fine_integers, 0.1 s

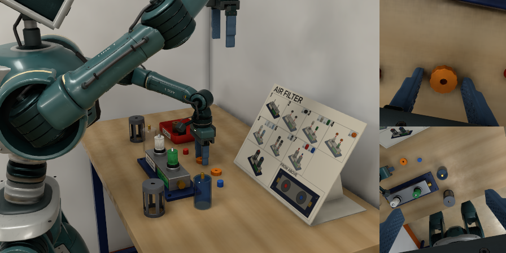R 479 -27 477, 0 0 -100, 0 -100 0, 110. L 498 263 14, -1 0 -100, -12 99 0, 52. Base. Camera 156 -1096 674, 20 91 -36, 98 -22 -1
47941,-2662,47724,31415,0,2,11000,49752,26278,1430,1903,-31306,-21,5163,0,0,0

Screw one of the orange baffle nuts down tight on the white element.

47941,-2669,47726,31416,-1,2,11000,49657,26313,1431,1895,-31307,-18,1163,-11,-8,0
